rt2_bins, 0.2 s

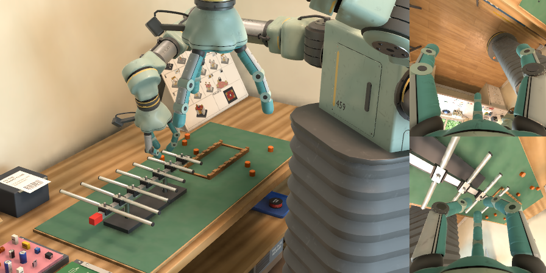R 391 -428 157, -27 -21 -94, -68 -65 34, 25, tips 0 -21 146, 18 10 147, -17 10 147. L 525 226 535, 0 0 -100, 0 -100 0, 142, tips 0 82 147, 71 -41 147, -71 -41 147. Base. Camera 911 1122 906, -35 -85 -40, -92 38 1

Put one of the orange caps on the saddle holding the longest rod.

0 103 99 120 138 121 138 211 128 128 128 128 128 128 128 128 128 128 128 128 128 128 128 0 128 128 128 128 128 128 128 128 128 128 128 128
